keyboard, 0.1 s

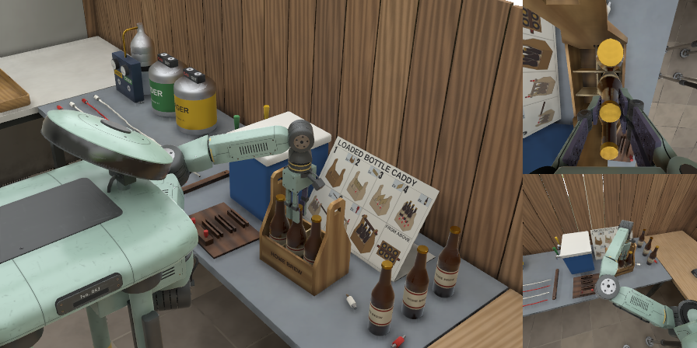R 106 1043 1478, 0 100 0, -73 0 -69, 28. Base. Camera 1261, 0 53 85, 100 0 0

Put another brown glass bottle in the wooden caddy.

> f2 z14
